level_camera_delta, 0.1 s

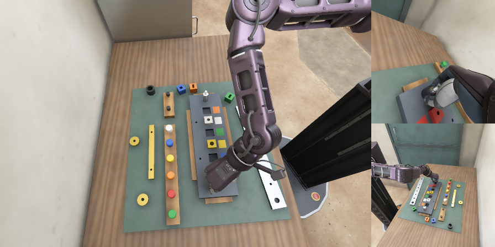R 72 548 91, -1 100 -2, -83 -2 -56, 10, tips 13 23 104, 13 55 106, 6 37 53, -8 35 47, -18 35 43. Base. Camera 599, -3 89 46, 100 3 0

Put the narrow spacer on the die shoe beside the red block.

R500500500500500500490t500503499i501497500m500500500r500500500l501499501 B500500500
